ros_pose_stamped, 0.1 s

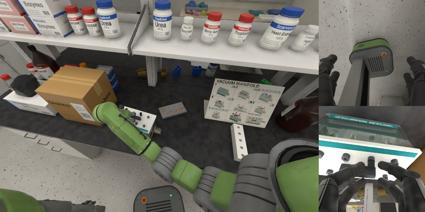R 530 117 1072, 47 -17 -86, 30 95 -3, 24, tips 18 -20 147, 18 19 146, -18 18 147, -18 -19 147. L 98 436 694, -7 -28 -96, 97 -26 0, 126, tips 18 74 147, 18 -74 147, -18 -74 147, -18 74 147. Base. Head -8 51. Camera 107 -8 1684, 62 -9 -78, -14 -99 0
right_pose: {position: {x: 0.5302, y: 0.1174, z: 1.0725}, orientation: {x: 0.142, y: 0.955, z: -0.052, w: 0.255}}
right_gripper: {position: 0.0237}
right_thumb: {thumb_x: 0.0180, thumb_y: -0.0204, thumb_z: 0.1468}
right_index: {index_x: 0.0184, index_y: 0.0193, index_z: 0.1462}
right_middle: {middle_x: -0.0184, middle_y: 0.0183, middle_z: 0.1466}
right_ring: {ring_x: -0.0184, ring_y: -0.0187, ring_z: 0.1466}
left_pose: {position: {x: 0.0977, y: 0.4363, z: 0.6938}, orientation: {x: 0.784, y: 0.602, z: -0.117, w: 0.091}}
left_gripper: {position: 0.1261}
left_thumb: {thumb_x: 0.0184, thumb_y: 0.0740, thumb_z: 0.1466}
left_index: {index_x: 0.0184, index_y: -0.0741, index_z: 0.1465}
left_middle: {middle_x: -0.0184, middle_y: -0.0741, middle_z: 0.1465}
left_ring: {ring_x: -0.0184, ring_y: 0.0740, ring_z: 0.1466}
base: {forward: 0.0000, left: 0.0000, turn_left: 0.000}
head: {pan: -0.141, tilt: 0.898}

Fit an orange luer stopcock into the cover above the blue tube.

right_pose: {position: {x: 0.5302, y: 0.1177, z: 1.0757}, orientation: {x: 0.142, y: 0.955, z: -0.052, w: 0.255}}
right_gripper: {position: 0.0227}
right_thumb: {thumb_x: 0.0188, thumb_y: -0.0189, thumb_z: 0.1472}
right_index: {index_x: 0.0184, index_y: 0.0191, index_z: 0.1467}
right_middle: {middle_x: -0.0184, middle_y: 0.0186, middle_z: 0.1467}
right_ring: {ring_x: -0.0184, ring_y: -0.0196, ring_z: 0.1466}
left_pose: {position: {x: 0.0977, y: 0.4362, z: 0.6938}, orientation: {x: 0.784, y: 0.602, z: -0.117, w: 0.091}}
left_ring: {ring_x: -0.0184, ring_y: 0.0741, ring_z: 0.1465}
base: {forward: 0.0002, left: 0.0002, turn_left: 0.000}
